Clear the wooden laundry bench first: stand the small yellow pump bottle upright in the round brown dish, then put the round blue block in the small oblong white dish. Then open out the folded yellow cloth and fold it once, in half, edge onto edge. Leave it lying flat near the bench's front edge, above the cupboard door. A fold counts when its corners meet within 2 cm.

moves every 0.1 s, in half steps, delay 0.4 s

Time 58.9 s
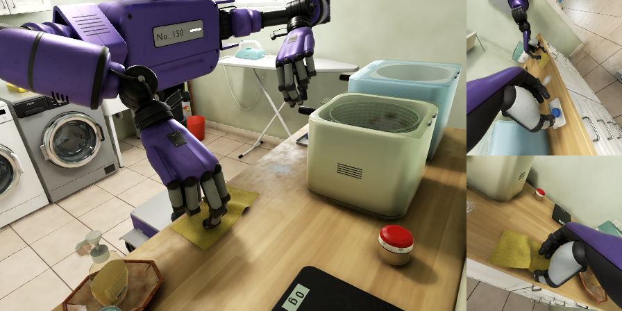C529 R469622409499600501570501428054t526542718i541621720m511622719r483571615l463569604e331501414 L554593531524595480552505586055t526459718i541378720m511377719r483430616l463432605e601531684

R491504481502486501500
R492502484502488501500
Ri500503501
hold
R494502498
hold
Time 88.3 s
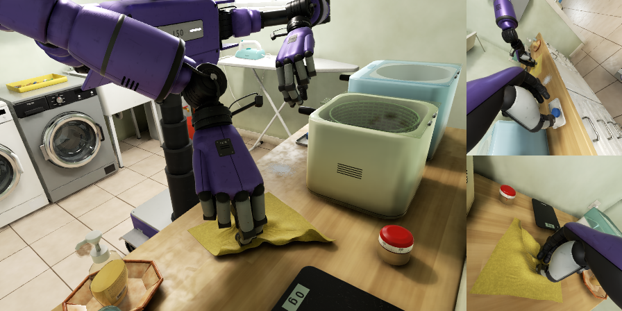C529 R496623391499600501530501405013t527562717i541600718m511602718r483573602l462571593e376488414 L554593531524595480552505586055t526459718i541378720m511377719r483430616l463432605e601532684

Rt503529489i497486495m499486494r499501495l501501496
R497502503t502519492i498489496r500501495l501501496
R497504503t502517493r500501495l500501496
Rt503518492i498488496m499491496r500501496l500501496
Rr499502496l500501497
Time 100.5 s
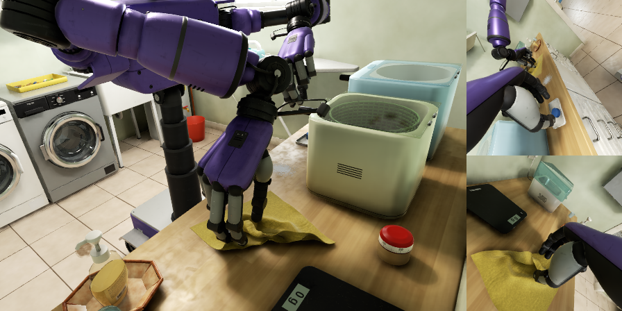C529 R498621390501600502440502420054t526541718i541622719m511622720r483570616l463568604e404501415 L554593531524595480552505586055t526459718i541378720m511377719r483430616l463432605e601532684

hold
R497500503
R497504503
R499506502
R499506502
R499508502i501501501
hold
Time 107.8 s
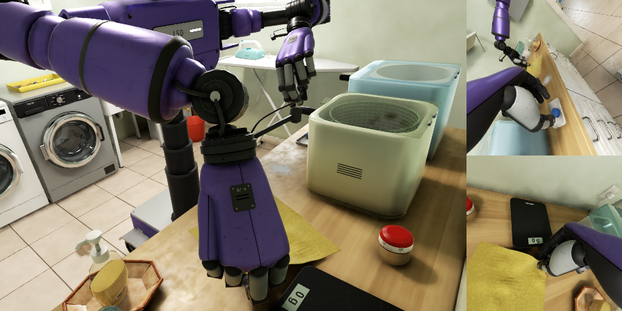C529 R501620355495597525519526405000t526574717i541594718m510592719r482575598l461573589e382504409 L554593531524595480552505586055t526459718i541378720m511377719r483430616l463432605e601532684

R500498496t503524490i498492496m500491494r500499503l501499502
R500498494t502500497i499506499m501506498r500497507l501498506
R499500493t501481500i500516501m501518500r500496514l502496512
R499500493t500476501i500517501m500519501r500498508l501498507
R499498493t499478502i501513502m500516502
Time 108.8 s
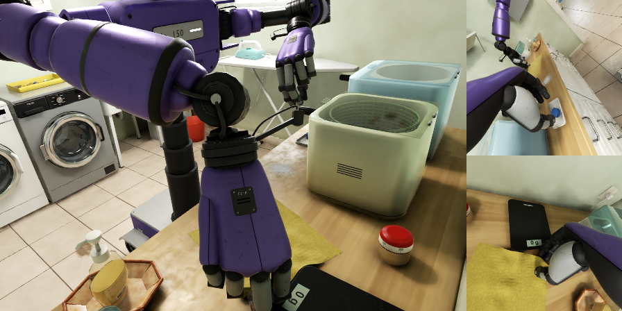C529 R501620352495597524518525405036t526551717i542613719m511613719r482572610l462569599e383505409 L554593531524595480552505586055t526459718i541378720m511377719r483430616l463432605e601532684

R500492489500500500500i501503500
R499494493i501505501
R499496497
Ri501506501
Ri501506501
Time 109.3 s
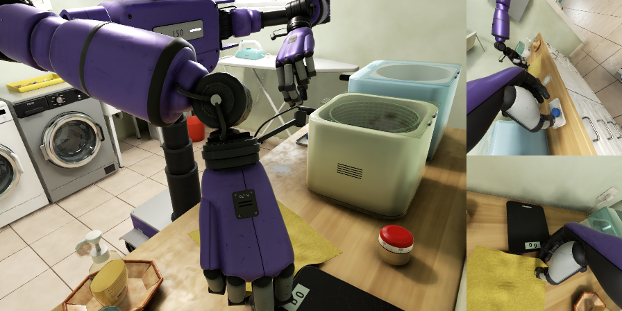C529 R502620349495597524519525405033t526552717i541608719m511612719r483570615l463568604e385505409 L554593531524595480552505586055t526459718i541378720m511377719r483430616l463432605e601532684

hold
hold
hold
hold
Ri500502501
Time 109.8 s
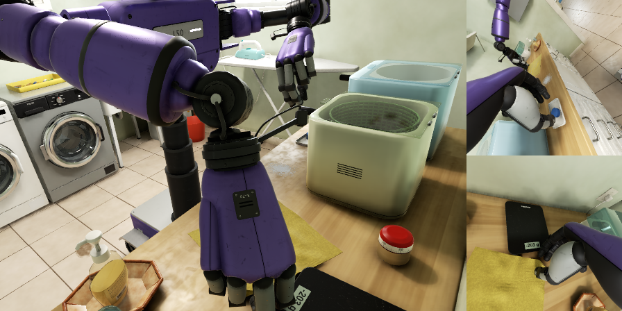C529 R502619348495597524519525405034t526552717i542612719m511612719r483570615l463568604e385505409 L554593531524595480552505586055t526459718i541378720m511377719r483430616l463432605e601532684

R494494504t500501500i500501500m500499500 L489498491500498500500t500491500i500509500m500507500
R490486513500498500500t501510498i499495499m500495498r500500497l501501498 L469496470501494503500t500487500i500513500m500512500
R485472522496494498500t502520495i498489497m500490496r500500495l501501495 L448494446503490503500i500507500m500511500
R477456530494488498500t502525492i498487496m499488495r500500495 L432494429504486506500t500495500i500505499m500505500e505494377
R470454537493482497500t499494502i500502501m500503502r500500503l500500503 L424494421502484505500t500499499i500503499r500500499e498488367
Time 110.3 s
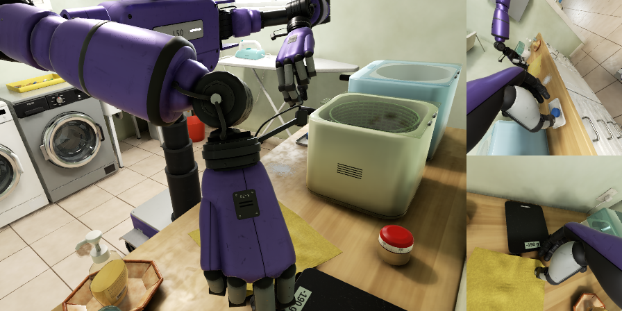C529 R502619348495597524519525405035t526552717i542614720m511612719r483570615l463568604e385505409 L554593531524595480551505586055t526459718i541378720m511377719r483430616l463432605e601532684

R462470549494478498500t498483505i501506503r500500504l500500503e469482502 L423494419502486505500t500496498i500505499m500501499r500500497l501500497
R458486556496476498500l500500503e470480505 L424494417500486504500t500499500i500501500m500501500r500500499l501500500
R452498558499476502500r500500501l500500501 L426498416500484506500t500496499i500501499m500502499r500500498l500500498
R452500560500474500500 L431498411498484506500t500493499i499502499m500504499r500500495l501499496
R452500560500474500500 L436502409500484506500t500502501i500498501m500500501r500500501l500500501e467514385
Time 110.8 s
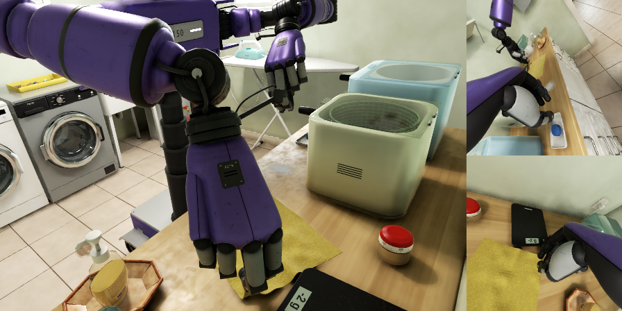C529 R497611356496598517530517406014t527566714i540607718m511605717r483570613l463569602e373500409 L538592514520597487540504592030t527446717i541390719m511389719r483430615l463432604e602528660

R452500560500476500500 L441506407500484506500m500499501e462512392
R452502560499476502500 L447508403497484507500e456518396
R453502561501474503500 L455510399497482507500t500502500e455524404
R452502560502474501500 L459514399497482507500e450528406
R452502558500476500500 L466516398495482507500e449528414
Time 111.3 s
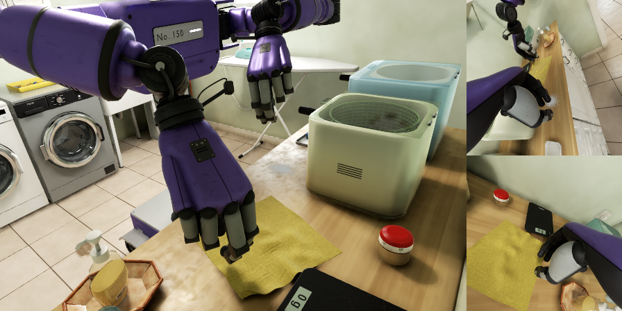C529 R486610372496599509552510415030t526554718i541610720m511610719r483570615l462569604e352498411 L520593490515599496524501597025t527443717i541391719m511391719r483430613l463432602e595525624

R452502558500476500500 L471518397495480507500
R459502552501478503500 L480522397495480507500
R467504538503484503500 L489528396494480504500
R479502524503490503500 L499534396494478504500
L509540400494476504500e442538442
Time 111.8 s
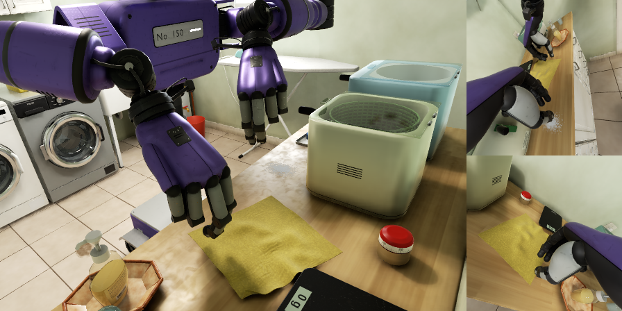C529 R474611388498600503571504429030t526554718i541610720m511610719r483570615l462569604e331505413 L509597462508600503507497600030t526446718i541390720m511390719r483430615l463432604e580526595

R494500504505498504500 L517538412494478504500e445536449
Re534488490 L520532430492482503500e458536465
R497498501 L516522455489488500500
L509510482
hold
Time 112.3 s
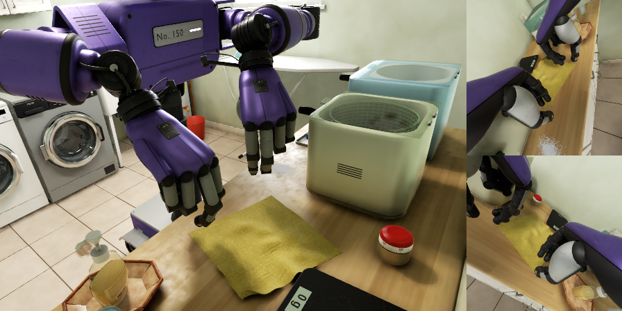C529 R468611395497600502578503437030t526554718i541610720m511610719r483570615l462569604e320511415 L508606434500600509488491599030t526446718i541390720m511390719r483430615l463432604e561532573

L500496504493498497500
hold
hold
hold
R497514501 L497514490
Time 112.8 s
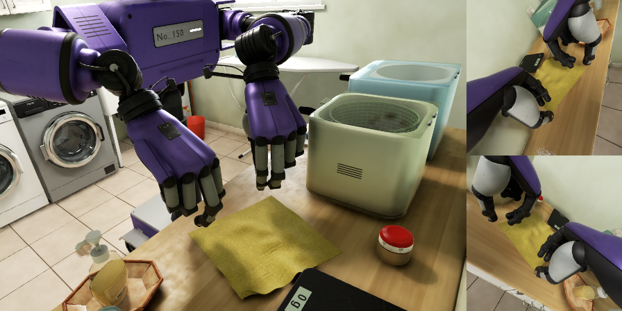C529 R468611395496600503578505438030t526554718i541610720m511610719r483570615l462569604e320511415 L511610426499600506481494598030t526446718i541390720m511390719r483430615l463432604e554535567

R498532499 L496532479
R497540497 L495544476
R497536497 L497542481
R497526503 L497532490
R498518506 L497524497
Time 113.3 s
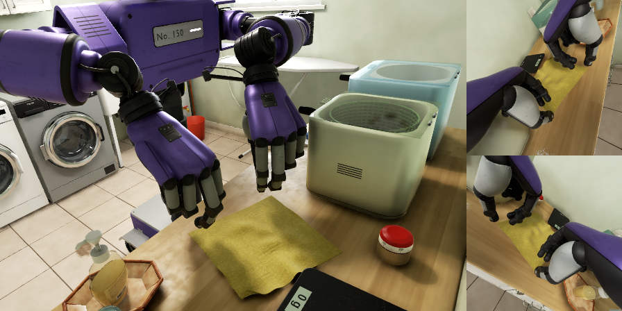C529 R468613395496600503578505438030t526554718i541610720m511610719r483570615l462569604e321511415 L511612424499600505481495598030t526446718i541390720m511390719r483430615l463432604e554536567

R497510503 L500516500
R497504501
L498498504
hold
Ri501500499
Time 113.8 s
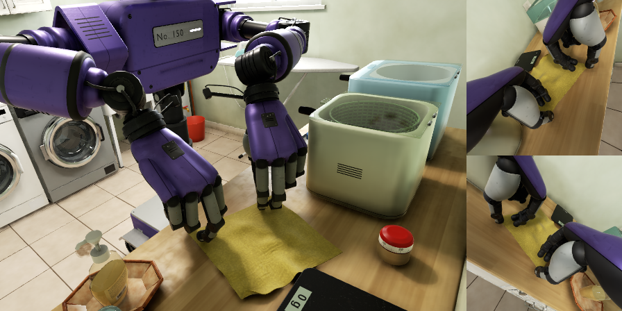C529 R468622395496600503578505438030t526554718i541610720m511610719r483570615l462569604e323512414 L510622420499600506481494598030t526446718i541390720m511390719r483430615l463432604e549542564

R497500503 L499500502
R497502503 L499502502
R497502501
R497504501i500500501 Li500499500
L498502504
hold
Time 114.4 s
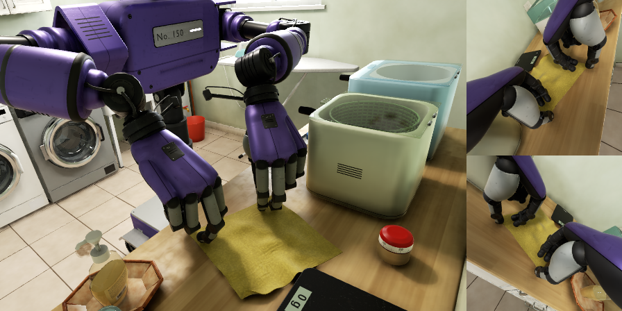C529 R468622395496600503578505438030t526553718i542610719m511610719r483570615l462569604e323513414 L510622420499600505480495598030t526446718i541390720m511390719r483430615l463432604e550543564

Ri500502501m500501500 Li501499500
hold
R495504502 L497502503
R484504502502494501500 L480502511502496501500
R472502506503490503500i500503500 L461502521502490501500i500499500
R458502507503486503500 L441502532503484499500
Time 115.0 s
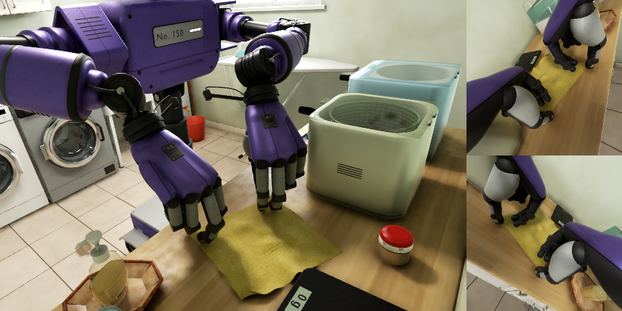C529 R468622395497600503578504437030t526553718i541608719m511610719r483570615l462569604e323513414 L510623420499600505480495598030t526446717i542390719m511390719r483430615l463432604e550543565

R453502509501482503500 L433502537503482497500
R448502511502478501500 L428500539503480497500
R446500510502478501500i500499500 L422500542504480500500
R448500511501480503500 L423502540504480500500i499501500
R454500511501480503500i500498500 L429502536506482500500
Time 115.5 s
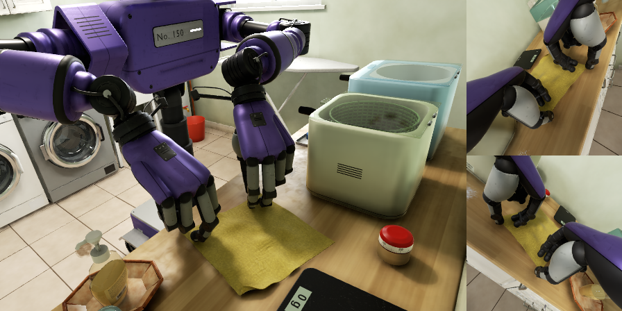C529 R463622396496600503583505445031t526553718i541612719m511610719r483570615l462569604e316517416 L502623425498600504471496596030t526446717i542389719m511390719r483430615l463432604e550543565

R461502510503482503500 L440504530506486500500
R469502507502488501500 L452504523505488498500
R474506506497494490500 L467508521494494493500
R477512508493498480500 L480512518484500487500i500500501m500499500
R478516511492500471500 L485514520476502484500i501500501
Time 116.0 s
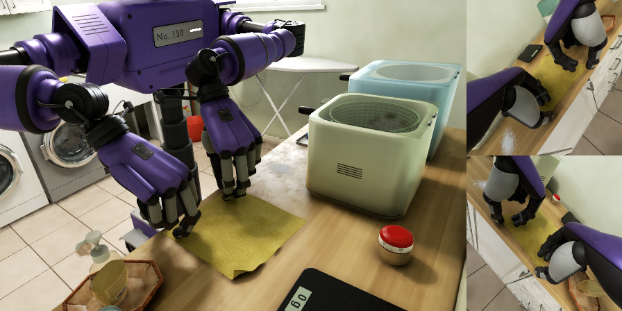C529 R450622398496600501593504463031t526553718i541610719m511610719r483570615l462569604e300532423 L483623435497600502452497588030t526446717i541390719m511390719r483430615l463432604e545543561

R479518509491500468500 L486514518475502483500
R479518509490500468500 L487516516475500483500
R483516510491500470500 L488516514476500484500
R488512508497500481500 L492512510487502488500
Rm500498500
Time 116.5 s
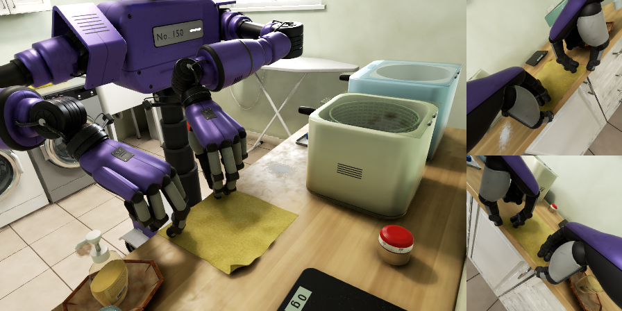C529 R446624399515599495593484468031t526553718i541610719m511610719r483570615l462569604e285554435 L478624438508599485449517584030t526446717i542389720m511389719r483430615l463432604e543544560

Lm500502500
Li499500499m500502501
R497506503502500501500 L497504503502498501500
R491510507499500493500m500498501 L493508508493498497500
R482512512496498483500 L486512514486498492500
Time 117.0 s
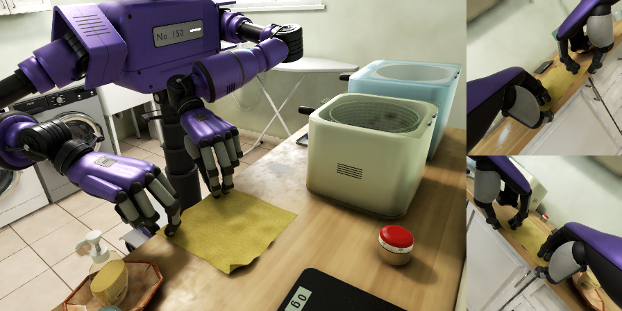C529 R445625400533594488588465469031t526553718i541610719m511611719r483570615l462569604e273575455 L477626439518593469453536580030t526446717i542390720m511389719r483430615l463432604e543547560

R479516515496498479500 L480516518483498489500
R479518513496500479500 L478516517483500489500m499504499
R488514508m500496499 L487512510
R494510504503500499500m500495498
Rm500494498 L499506502504500502500m500505498
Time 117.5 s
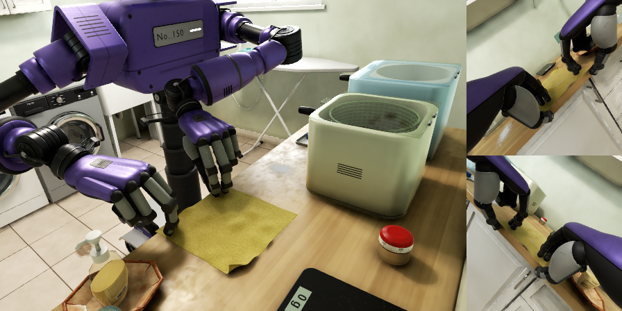C529 R443626401541590485585457471031t526553718i541610719m511612720r483570615l462569604e270579461 L476626440522590463453543577031t526446717i541390719m511388720r483430615l463432604e542548560

Rm500494498
Lm500505498
Rm500494498 L497506501m500506498
Rm500493498
R497506503t500505500i500495500m500497499 Lt500496500i501503500m500502499
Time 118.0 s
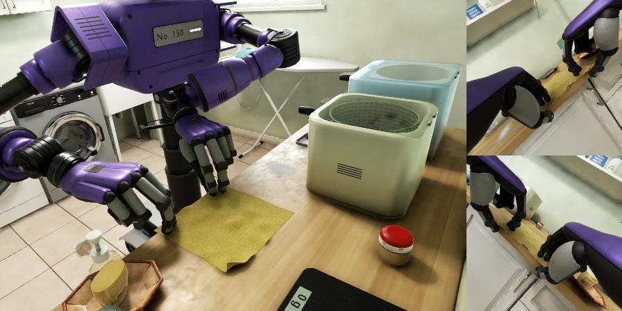C529 R442627402548586483581449472032t526553718i541610719m511612720r483570615l462569604e266583470 L474627442526586456456551574031t526446717i541390719m511388720r483430615l463432604e540550558

R497504503504500502500m500498499 L495504502m500501500
R497504503t500505500i500495500 L495502502t500496500i500504500m500501500
R496502505t500505500i500494500m500499500 L495500502t500496500i500504500m500500501
Rt500504500i500498499 L493500501i500505500m501500500
R496502505t500504500 L493498501t500496500i500505500m500500499
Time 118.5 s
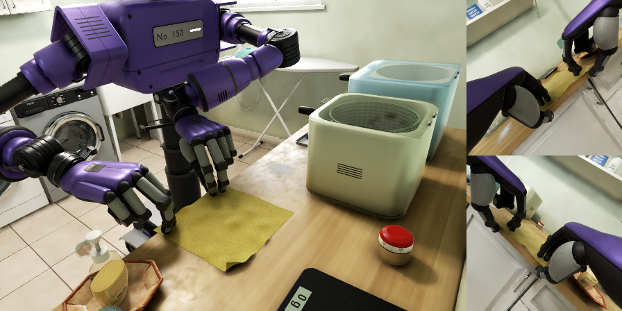C529 R442627402548586483582449472028t526556718i542608720m511611719r483570615l462569604e266583470 L474627442527586457456551574028t526444718i542391719m511389719r483430615l463432604e540550558

R498502504t500504500 Lt500497500i499501499m500500499
Rt500504500 L496500498t500497500
R501500503t500504500 Lt499497500
R502500501t500504500i499500500 L501498498t499497500i500499500
R502500501t500504500i500501500 L501498498t500497500i500498501m500499501
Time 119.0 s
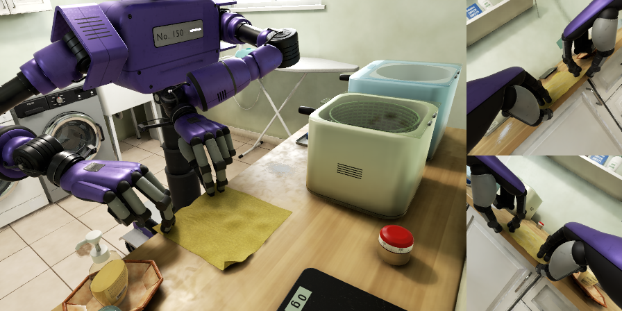C529 R442626403548586484582450472020t527562718i542606719m511611719r483570615l462569604e266583470 L473626442526587457455550574020t527439718i542395720m511389719r483430615l463432604e539550558

Rt500504500m500501500 L501500498t500497500
R499502502t499504500 Lt500497500
R499502502t499504500 Lt500497500
Rt500504499i500501500 L500500500t500497500
Rt501505498i499498500m499497500l501500500 L500502500t500497500
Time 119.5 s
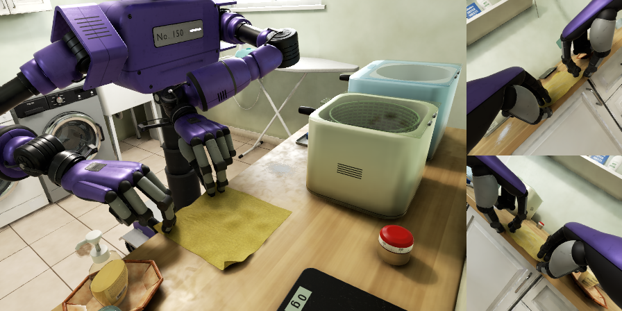C529 R443626403547587484582450472013t527569718i541606719m511610719r483570615l462569604e266583469 L474627441526587458455550574017t526434718i541393719m511388719r483430615l463432604e539550558

Rr500500498l501500498 Lt500497500
Rm500497499r500500497l501500497 L497500501t500496498i500504499m500504499
Rr500501496 Lr500500498l501500498
Ri500498499l500501498 Lr500499497l501499497
Lr500499496e510522508
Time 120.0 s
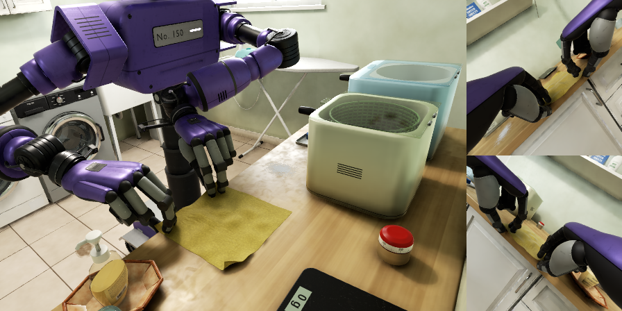C529 R443626403548587484582450472009t527573717i541606719m511610719r483570615l463569604e266583469 L474627441526587457455550574014t527430718i541393720m511388720r483430615l463432604e539551558

R498500499r500500499 L499498502l500499498e511532511
Le514538514
R499498502 L499498502l500500499e512536513
R499496502 Le512534513
L497496501e508532512
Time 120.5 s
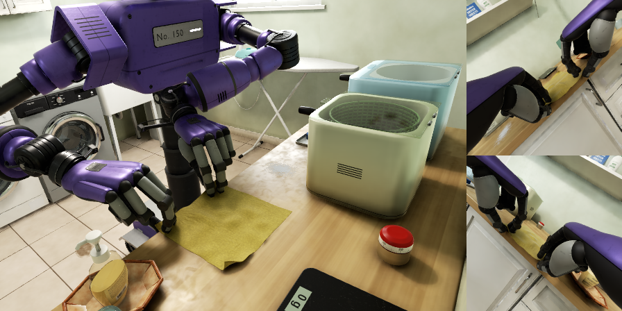C529 R443626403548587484582450472008t527573717i541605719m511609718r483571611l463569600e266583469 L474627441526587457455550574008t527428716i541395719m511391719r483429612l463431601e539552558

R497496501 Lr499500499e508532512
L497496501l501500499e508532512
R497496501 L499498502t500499500e508532512
L499496502t500499500e506528511
R499496502 Le508524512
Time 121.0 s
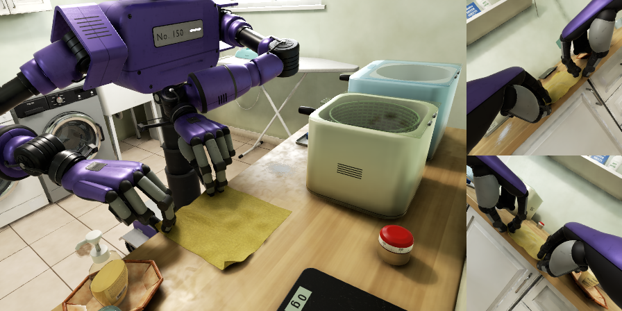C529 R443626403547587485582450471007t527573717i541605719m511608718r483571611l463570600e267583469 L473626441526587458455549575007t527427716i541396719m511391719r483429611l463431600e540560560

hold
Lt500499500i500501500
R497498501 L499498502500500500500r500499499
hold
R495498502 L497498503r500499500e507516509
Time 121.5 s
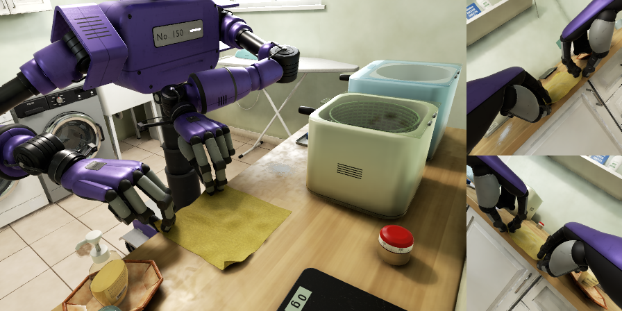C529 R443626403547587485582450471006t527574717i541604718m511608718r483571611l463570600e266583469 L473625441526587458455549575006t527426716i541396719m511391719r482429610l463431599e540566562

R494498504t499502499 L497498503e504526510
R494496504 L497498503m500501500e505532513
R494498504l501500499 L497498503t500499500e505532513
Rt500502500i500499500r500500498 Lt500498499i500501499m500502499r500500499e506522511
Rm500499500r500501496l500500497 Lt500497499l500500499
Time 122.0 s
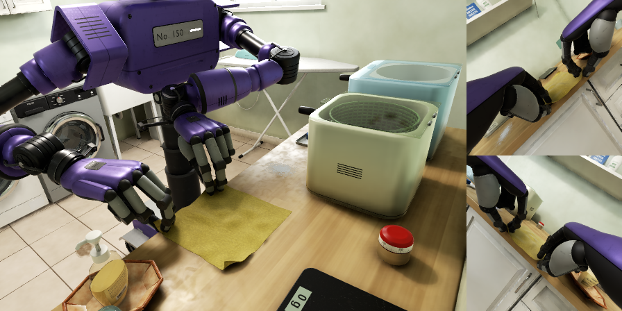C529 R442626403547587485582450471005t528575716i541604718m511608718r483571611l463570600e266583469 L473626441526587458455549575005t527426716i541397719m511391719r483429610l463430599e540567562

Rt500503499i500498500r499501496l500501496 Lt500497499i500502500m500502499
Rt500503499m500498500r499501496 Lt500497499r500500499
Rt500504498i500497499r499501497l501501497 Lt500497499i499502500m500502500r500499498l501500499
Rt500505498m500498499r500501497 Lt500496499m500502499
Ri499497499r500502497l501501497 Lt500496499i499502499l501500498
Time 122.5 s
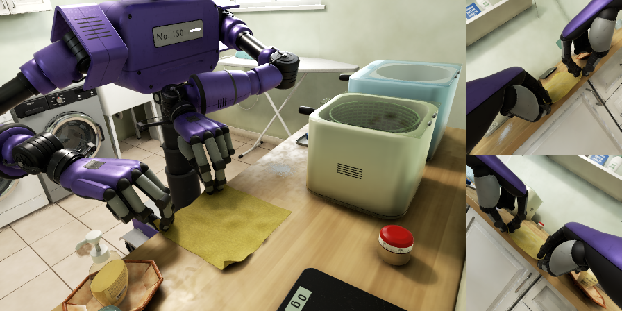C529 R442625403547587484582450472002t527577716i541604719m511608718r483571608l463570598e266583470 L473625441526587458455549575001t527423715i541398718m511393718r483429609l462430599e540572564

Rt501505498i499497499m499498499 Lt501495498i500503499m500502499
Rt501506498i499496499 Lt501494498i500504499r499500499l500499499
Rt501507498 Lt501493498m499503500r499500499
Rt501507498i499495499m500499500l501500500 Li499505498m499503499r500499498l501499499
Rt501507498m500498500l501499501 Lt501492497m500504499l501500499
Rm500498499r500500499l501500500 Lt501490496i499506498m500504498l501500499
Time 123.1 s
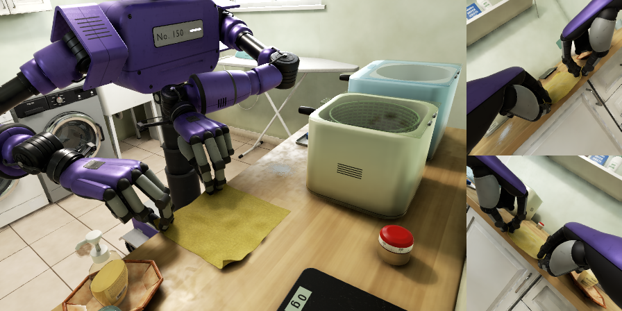C529 R442625403548587485582450471000t527580715i541604718m511605717r483573603l462572593e266583470 L473625441526587458455549575000t527421715i541399718m511395717r483428607l463430597e540572564

Ri499495498r500501497l500501498 Lt501490496i499507498
Ri499494498m500498499r499501496l500501497 Lt501489496m500505498r499500499l500500499
Rr499502496l500501497 Li499508498r499500498
Lt502488495l501500499
Lt502487495i498509497m499505498r500499498l501499499
Lt502486495m499506498l501499499
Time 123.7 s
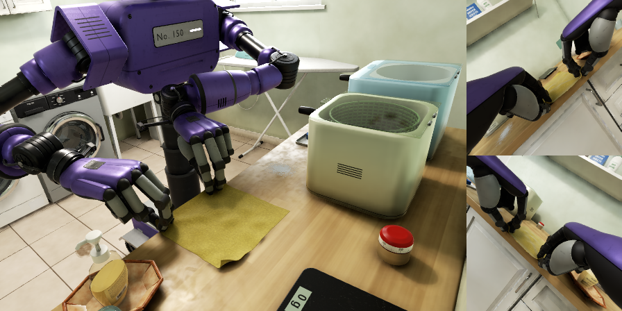C529 R442625403547587485582450471000t527582715i541603719m510603717r483574602l462572592e266583470 L473625441526587458455549575000t527420714i541399718m511396717r483427605l462429595e540572564

Lt502485495i498509497
Lt502484494i498510497r500499499l501500499
Lt502483493m500508497
R500490500 L500488500t503482493i498512496r500499498l501500499e507516509
R503476499501500503500 L503476497502500501500e507514509
R507462494502500505500t501508497 L509464495506500502500t503483493i498511496l500500499
R513450490501500507500t501509496i499493498m500497499 L513454490507500505500t503483493r499499498l500499499
R522442483504500512500t502513495i499491498m500495499 L521444481508500507500t503482493i498512496m499509497
